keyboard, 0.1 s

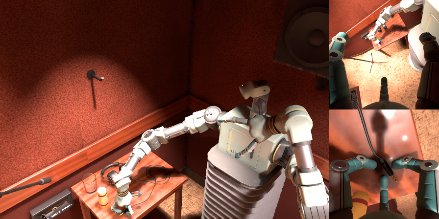R -220 1333 1015, 0 100 -1, -27 -1 -96, 34, tips 0 -25 132, 21 13 133, -22 13 133. L 261 650 834, -55 62 55, 71 1 70, 142, tips 0 82 147, 71 -41 147, -71 -41 147. Camera 1333, 0 55 84, 100 0 0

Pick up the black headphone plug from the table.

R> d1 f1 w1 x7 thumb 0 6 -1 index -3 -2 0 middle 3 -2 0
